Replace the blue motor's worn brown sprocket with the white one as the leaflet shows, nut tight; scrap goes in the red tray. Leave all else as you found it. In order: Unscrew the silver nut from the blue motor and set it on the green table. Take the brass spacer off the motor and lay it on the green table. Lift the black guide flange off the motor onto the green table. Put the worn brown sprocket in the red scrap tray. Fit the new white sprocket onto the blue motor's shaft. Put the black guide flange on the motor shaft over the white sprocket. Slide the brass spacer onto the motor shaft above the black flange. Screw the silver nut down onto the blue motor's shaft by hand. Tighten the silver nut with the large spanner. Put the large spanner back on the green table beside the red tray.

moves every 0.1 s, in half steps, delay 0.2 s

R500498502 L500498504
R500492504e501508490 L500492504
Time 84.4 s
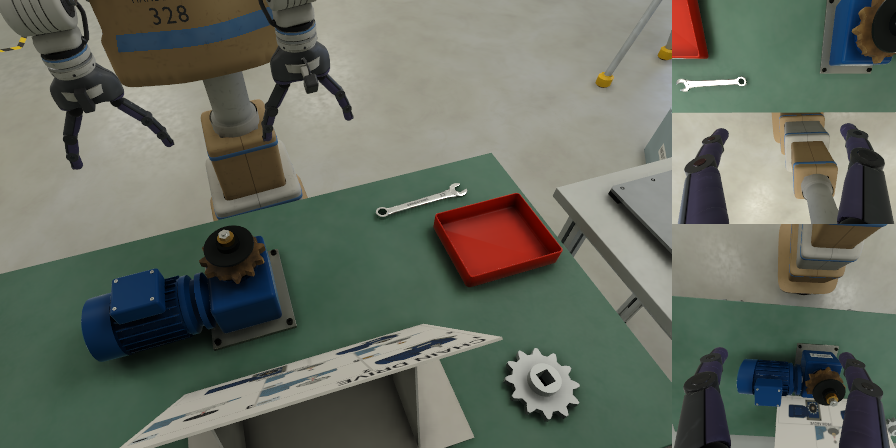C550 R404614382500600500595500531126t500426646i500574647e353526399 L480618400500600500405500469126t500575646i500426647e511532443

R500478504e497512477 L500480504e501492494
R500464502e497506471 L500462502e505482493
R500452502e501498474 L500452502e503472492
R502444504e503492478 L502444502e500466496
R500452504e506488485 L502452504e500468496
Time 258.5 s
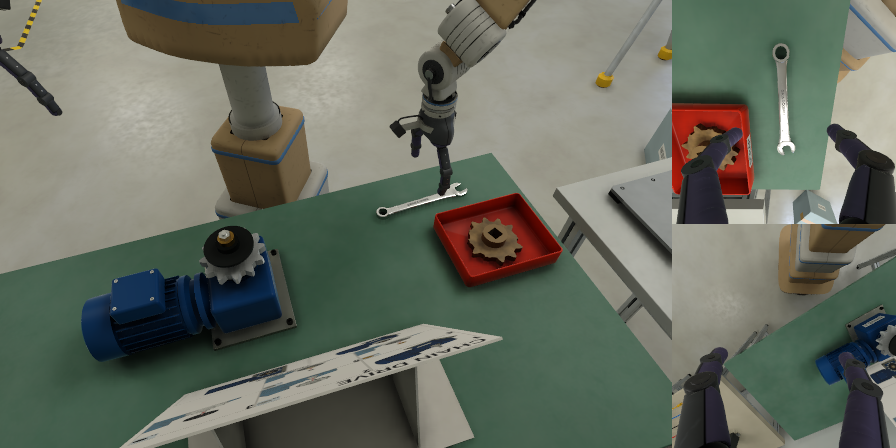C550 R365595393500600500595500468126t500426646i500574647e330519432 L536655407499600500467499594099t500559646i500443647e576549422

done
